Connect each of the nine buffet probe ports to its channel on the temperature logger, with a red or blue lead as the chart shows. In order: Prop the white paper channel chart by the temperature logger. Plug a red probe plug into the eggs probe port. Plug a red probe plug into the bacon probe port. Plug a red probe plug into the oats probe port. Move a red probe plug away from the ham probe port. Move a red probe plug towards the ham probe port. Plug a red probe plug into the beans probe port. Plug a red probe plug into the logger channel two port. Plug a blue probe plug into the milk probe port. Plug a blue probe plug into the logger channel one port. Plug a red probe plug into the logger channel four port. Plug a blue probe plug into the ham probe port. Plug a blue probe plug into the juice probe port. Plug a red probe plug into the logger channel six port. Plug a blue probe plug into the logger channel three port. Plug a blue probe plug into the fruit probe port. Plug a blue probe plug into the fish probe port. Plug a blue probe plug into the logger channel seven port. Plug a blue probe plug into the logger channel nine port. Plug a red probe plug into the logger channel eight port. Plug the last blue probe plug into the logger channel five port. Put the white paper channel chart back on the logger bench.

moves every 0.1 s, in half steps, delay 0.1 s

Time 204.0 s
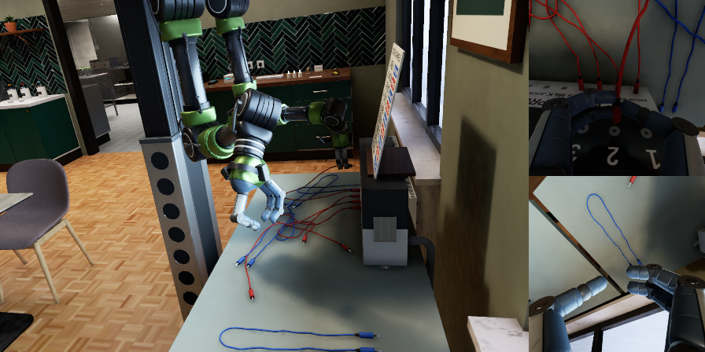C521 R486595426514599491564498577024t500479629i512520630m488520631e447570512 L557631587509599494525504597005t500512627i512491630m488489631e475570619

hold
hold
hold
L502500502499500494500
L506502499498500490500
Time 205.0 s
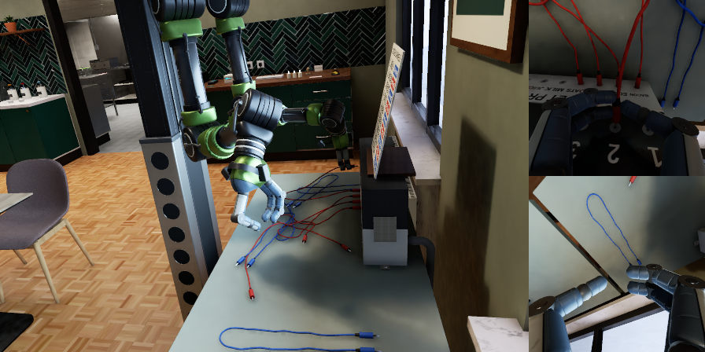C521 R486595426513599491564498577024t500479629i512520630m488520631e447570512 L560631586516598492525503597005t500512628i512491630m488489631e474570619

L518498496
hold
L508498498t500491495
Lt500490494i500509495m500511494
Lt500489493
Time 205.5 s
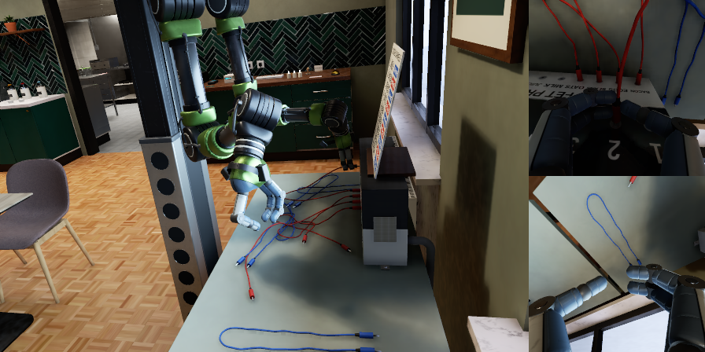C521 R486595426513599491564498577024t500479629i512520630m488520631e447570512 L562631585516598492525503597005t500512627i512491630m488489631e475570618

Lt500488492i500510494m500512493
Lt500488493
L502498502t500487491i500511493m500514492
L508496500t500486490i500513492m500515491
L518496496
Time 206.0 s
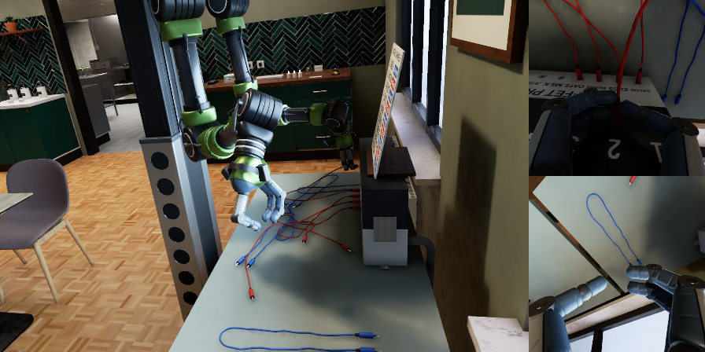C521 R486595426513599491564498577024t500479629i512520630m488520631e447570512 L562631585516598492525503597004t500512627i512491630m488489631e476570618

L525496495t500486491
L529494492
L531492491
L525494493
L525494493
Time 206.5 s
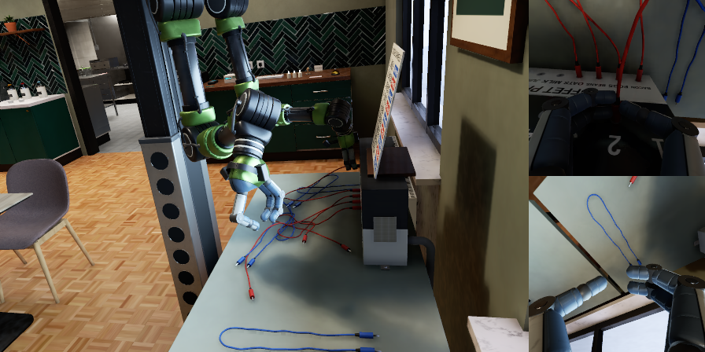C521 R486595426514599491564498577024t500479629i512520630m488520631e447570512 L564631585516598493525503597004t500511626i512491630m488489631e478569617

hold
L523498493
L521498493
L514500497
L504502499
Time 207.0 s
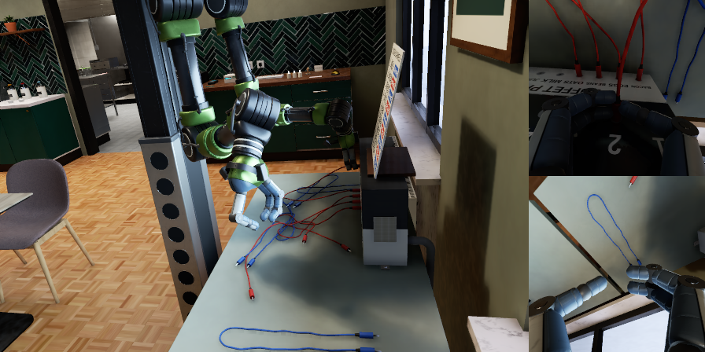C521 R486595426514599491564498577024t500479629i512520630m488520631e447570512 L565631585516598493525503597004t500511626i512491630m488489630e479569617

L497502503
L491504504
L491504504
hold
L493502504
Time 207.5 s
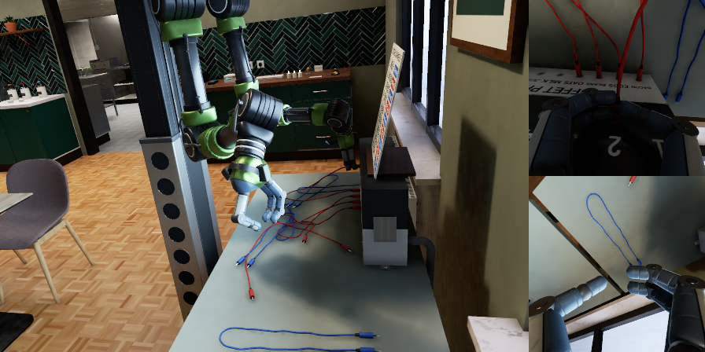C521 R487595425513599491564498577024t500479629i512520630m488520631e447570512 L564632585517598492525503597004t500511626i512491630m488489630e477569617

hold
hold
hold
L497502505t500488493i500511493m500512492
L499500506t500497498i500502497m500504496
Lt500507503i500492500m500494500
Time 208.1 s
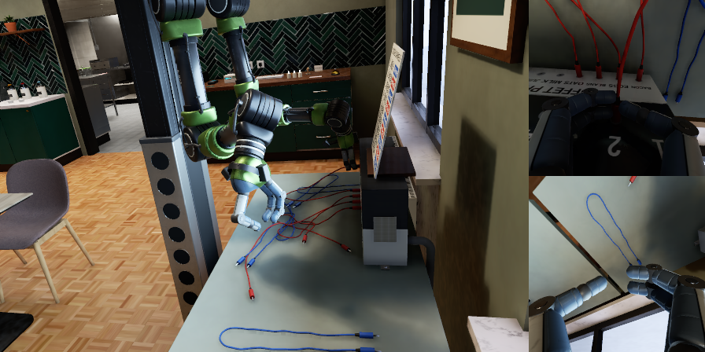C521 R486595425513599491564498577024t500479629i512520630m488520631e447570512 L564632585517598492525503597005t500511626i512491630m488489630e477569618

Lt500510504i500489501m500491501
Lt500511504i500489501m500491500
Lt500506502i500494501m500494500
Lt500502500i500498500m500498500
hold
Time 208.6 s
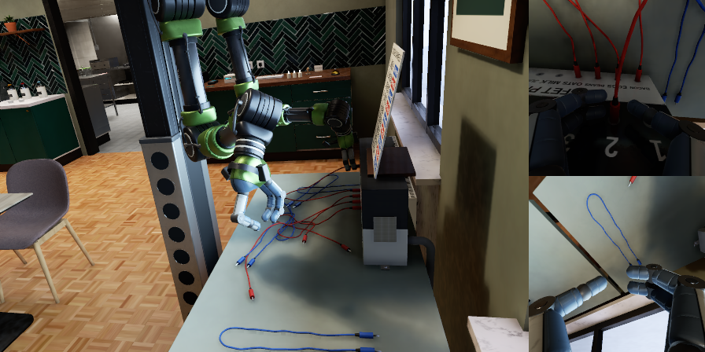C521 R486595426513599491564498577024t500479629i512520630m488520631e447570512 L564632585516598492525503597026t500522629i512480631m488479631e477569618

Lm500501500
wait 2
L489476504
L477454509
L461440521
L453440539
L469444576498496500500
